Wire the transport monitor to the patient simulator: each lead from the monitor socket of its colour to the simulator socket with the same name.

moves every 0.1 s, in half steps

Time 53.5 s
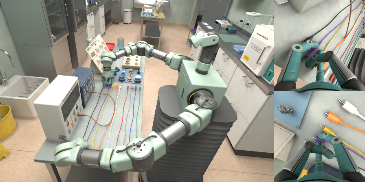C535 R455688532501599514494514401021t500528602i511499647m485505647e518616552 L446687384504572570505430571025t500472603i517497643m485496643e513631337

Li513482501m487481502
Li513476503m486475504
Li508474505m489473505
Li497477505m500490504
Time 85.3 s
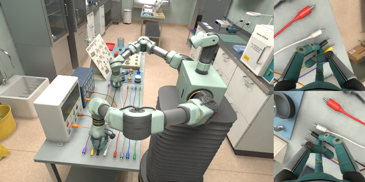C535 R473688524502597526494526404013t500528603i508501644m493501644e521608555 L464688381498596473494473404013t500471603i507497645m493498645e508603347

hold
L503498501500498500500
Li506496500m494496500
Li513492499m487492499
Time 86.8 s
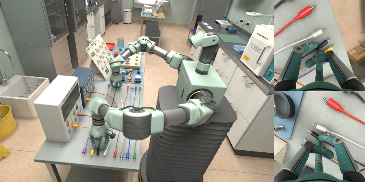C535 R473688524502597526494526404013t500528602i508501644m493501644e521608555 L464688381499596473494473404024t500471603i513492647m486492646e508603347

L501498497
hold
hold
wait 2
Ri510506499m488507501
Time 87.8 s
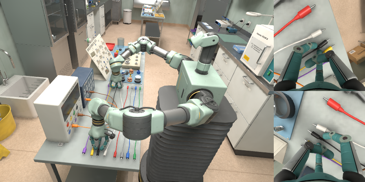C535 R473688524502597526494526404032t500528602i519509642m480509644e521608555 L463688380499596473494473404024t500471603i513492647m486492646e508603347

Ri495499504m506498503
Ri495499502m506498501
hold
hold
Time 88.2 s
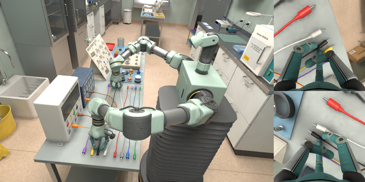C535 R473688524502597526494526404025t500529602i514508646m486508647e521608555 L463688380499596473494473404024t500472603i513492647m486492646e508603347

Rm501500500
hold
hold
R490484494509502500500 L491482509491500500500
R476472486520506498500 L478468519480500502500
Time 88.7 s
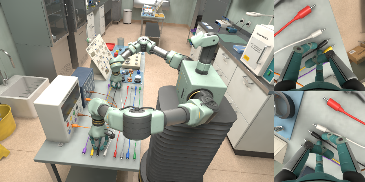C535 R473687524502596527494527404024t500528603i514508646m486508647e521608554 L463688380499596473494472404024t500471603i513492647m486492646e508603348

R459466479534510495500 L461464528467498502500
R447472479543514495500 L450472530458496503500
R444482481547514494500 L445482528455496502500
R446488482544512496500 L447488527457498501500
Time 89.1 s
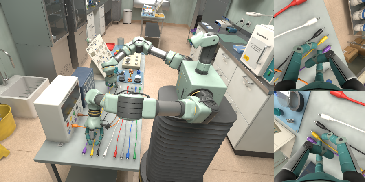C535 R464682522508588548489548413024t500529602i514508646m486508647e510604535 L455682385498588452496452412024t500471603i513492647m486492646e501599367

R456494483538510495500 L457494521462498501500e471534612
R464496485532510496500 L467496518467500502500e475546591
R474498489526508497500 L477498513474498503500e484546566
R483498494521506500500 L483500510480500502500e490536556
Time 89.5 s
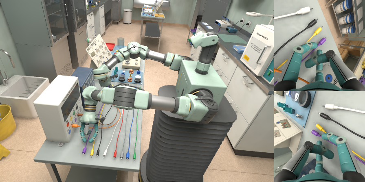C535 R457682520514576564485565426024t500528603i514508646m486508647e504607516 L448681388498576435498435424024t500471603i513492647m486492646e497605384

R494500497 Le493526536
R499498498
L503496501498500501500
hold
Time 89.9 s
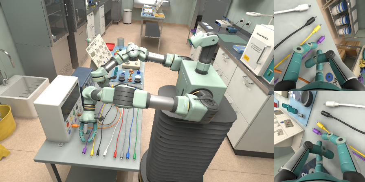C535 R455682519514572568484569430024t500528603i514508646m486508647e503609512 L446682389498572431498431428024t500471603i513492647m486492646e496607388

hold
R506512515502502499500e498530508 L501512486
R508526527e496542518 L502528471
R510532535e498544526 L502534462
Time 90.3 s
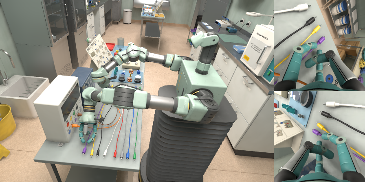C535 R456684521515572568484570430024t500528602i514508646m486508647e503612514 L446684387498572431498431428024t500471603i513492647m486492646e496608387

R508526527 L501528470
R506516519 L502518478
R507510512 L504512486
R505506509i499500501
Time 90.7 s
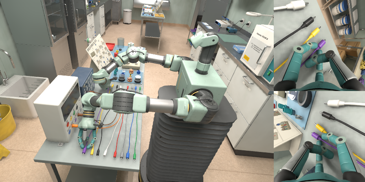C535 R456688525515572568484570430023t500528603i514507646m487507646e503614517 L446688382498572431498431428023t500471603i513494646m487493646e496611384

R505504504 Li501498500m500499501
Ri500502502m500502501 Li502496501m500497502
Ri501504503m500504502 L501502497i503494502m500495503
Ri502506502m499505502 Li504492502m499493503
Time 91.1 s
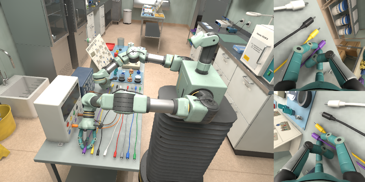C535 R457688525515572568484570430021t500528603i512506647m487506646e503615517 L446688382498572431498431428022t500472603i513494646m488494646e496611384

Ri503508502m498507502 Li504491503m497492503
Ri505509501m498508502 Li504491504m495491503
R503504501499500498500i506510501m497508502 Li490505498m509506496
Li481511490m518511488
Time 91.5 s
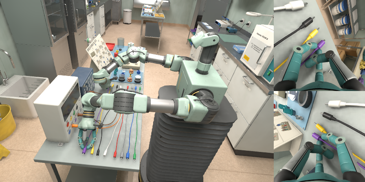C535 R457688526515572568484570430023t500528602i513508646m488508647e503615517 L446688382498572431498431428021t500471603i512493647m489493647e496611384

Lm517511489
Li485504492m515505491
Li486500494m514501493
Li486499494
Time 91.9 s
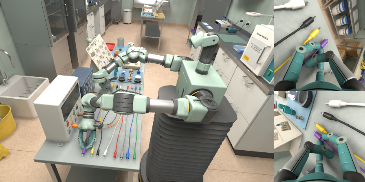C535 R456688526516572568484570430024t500528602i514508646m488508646e503615517 L446689382498572431498431428015t500472603i510500645m491500644e496612384

hold
hold
hold
hold
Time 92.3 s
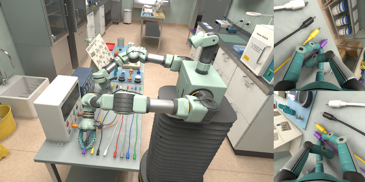C535 R456688526516572568484570430024t500528603i514508646m488508646e503615517 L446689382498572431498431428015t500471603i509498645m492500644e496612383

Ri491495500m508494498
Ri480488490m519488489
Rm518489489
Ri484495492m514493491
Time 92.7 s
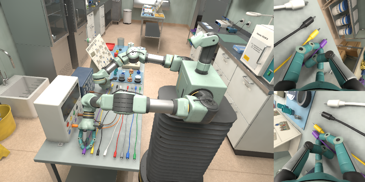C535 R457689525516572568485570430015t500528602i510501645m492500644e503615517 L446689382498572431498431428015t500472603i510498645m492499644e496612383

Ri485500494m514498493
Ri485501494
hold
hold
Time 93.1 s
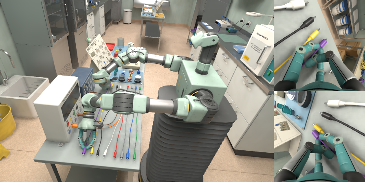C535 R457689525516572568484570430015t500528603i510502645m492501645e503615517 L446689382498572431498431428015t500471603i510498645m492499644e496611383

L503498498
hold
hold
hold
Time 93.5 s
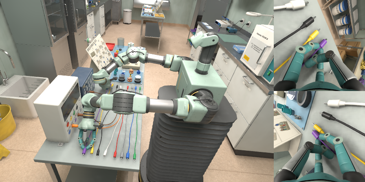C535 R457689525516572568484570430015t500528602i510502645m492501645e503615517 L446689382498572431498431428015t500471603i510497645m492499644e496611383

R519480494500498500500 L519480505500502500500
R536460487500494500500 L538460511500504500500
R563438477500488500500 L567438518500510500500
R581426469500482500500 L590426521500516500500
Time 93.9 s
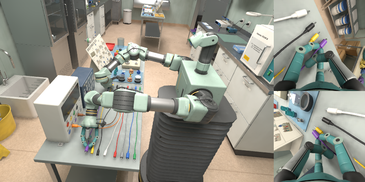C535 R461684524514572568487570429015t500528603i509503646m491501645e504609521 L451684383496572431496431428015t500471603i510498645m492499644e497605380

R601424464500476500500 L610424526500524500500
R612428463500468500500 L620428527500532500500
R603438468500456500500 L612440529500540500500
R584450474500448500500 L591450532499548498500
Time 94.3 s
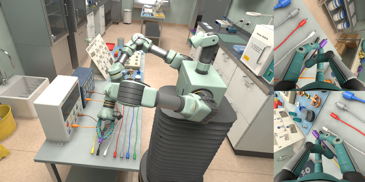C535 R479671517500572570500570428015t500528602i509503646m491501645e510594529 L470671388483572433484431430015t500471603i510497645m492499644e503590373

R545466482499442498500 L552466535499554498500
R513480491499440498500 L518478536501558497500
R486490496499438498500 L490488535502558499500
R477494499500438500500 L478492535502558499500
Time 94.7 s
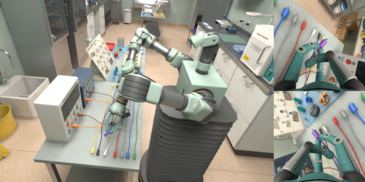C535 R482667515475572565526569433015t500528602i509503646m491501645e515587534 L475667394462572442461431439015t500472603i510497646m492499644e506583371

R472494499500438500500 L473494533500558500500
R470494500500438500500 L471496534500558500500
R466496501500438500500 L467496536500558500500
R462498501500436500500 L463500536500558500500
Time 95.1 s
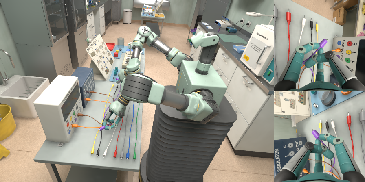C535 R476667515453572551549569447015t500528603i509503646m492500645e519586541 L469667401445573459442431457015t500471603i510497646m492499644e507582369

R454504496500436500500 L455504539500558500500
R446508493500438500500 L450510541502558499500
R438514491500440500500 L440514545502558499500
R431518490500442500500 L436518545502556499500
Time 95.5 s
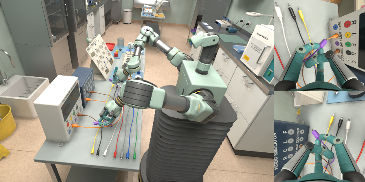C535 R466668513438572530565569469015t500528602i509503646m492500645e525590552 L460668409435573480430432480015t500471603i510497646m492499644e507585363

R426524491498446501500e513544541 L428522540501550502500e490540478
R427528492498452501500e506542527 L428526535501544502500
R431530495498462501500 L430528527501534502500
R439530497500472500500 L440530520500526500500
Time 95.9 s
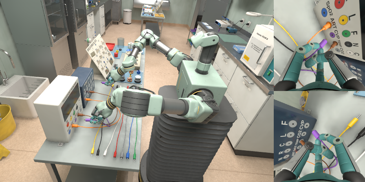C535 R453673511432573510572569490015t500528603i509503646m492500645e526596558 L447673417432573499427432500015t500471603i510497646m492499644e506592360

R449522499498480501500 L452524513502518499500
R462516498498486501500 L464518509501514502500
R478508498 L480508504
L494502501501504502500
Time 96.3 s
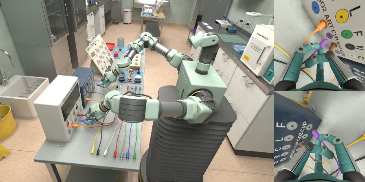C535 R445677511431573503573569497015t500528602i509503646m492500645e525601558 L440677419432573506427432506015t500471603i510497646m492499644e504598360

R502498499501500502500
hold
hold
hold
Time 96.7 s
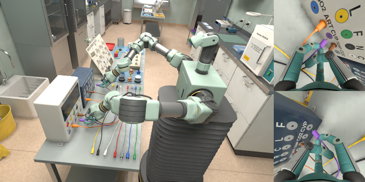C535 R445677511431572503572569497015t500528602i509503646m492500645e525602558 L440677419432573507427432507015t500472603i510497646m492499644e504598359

R493500499501494497500 L491500500499500494500
R486500499500488496500 L483502502500500491500
R481500499e496516500 L480500504500500491500
R484498500e493522499 L483500502
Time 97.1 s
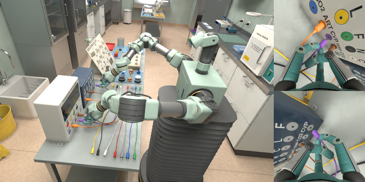C535 R443678511432574500574568500015t500528603i509503646m492500645e525602558 L437678419435576506425435507015t500471603i510497646m492499644e504598361

R484498500 L484496500
R484496500 L484496500
hold
R495496498
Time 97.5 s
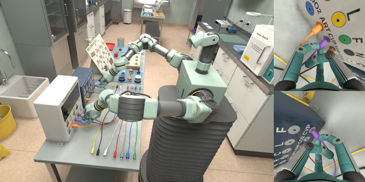C535 R440678511432574499574568501015t500528602i509503646m491501645e524604558 L435678420436576506424435507016t500471603i510496646m492499644e503598362

hold
hold
L497498499
L495498498
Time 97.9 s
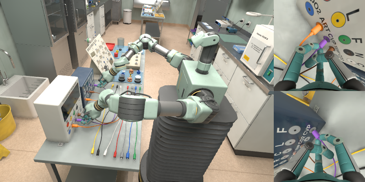C535 R440678511432574499574568501015t500528603i509504646m491501645e524604558 L435678420436576506424435507016t500471603i510496646m492498644e503599362

R492494502 L490496499
R484492504 L481494499e496500514
R475490505 L475492500
R471490502 L470490499
